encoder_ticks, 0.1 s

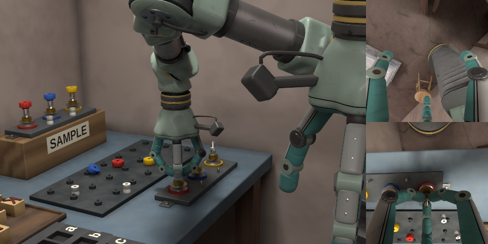R joints 117 13 106 128 63 66 33, 216 -516 42, 0 0 -100, 100 -10 0, 9, tips 0 -13 132, 11 5 132, -11 6 132. L joints 116 25 -86 98 -108 126 -58, 444 87 258, 0 0 -100, 0 -100 0, 142, tips 0 82 147, 71 -41 147, -71 -41 147. Torso joints 252. Base. Camera 826 362 468, -56 -78 -28, -81 59 -2
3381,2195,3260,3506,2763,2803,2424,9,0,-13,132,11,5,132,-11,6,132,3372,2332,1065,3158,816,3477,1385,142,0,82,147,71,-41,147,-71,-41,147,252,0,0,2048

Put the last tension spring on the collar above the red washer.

3380,2195,3261,3506,2765,2803,2423,0,0,-9,129,6,3,128,-6,3,128,3372,2332,1065,3158,816,3477,1385,142,0,82,147,71,-41,147,-71,-41,147,252,0,0,2048
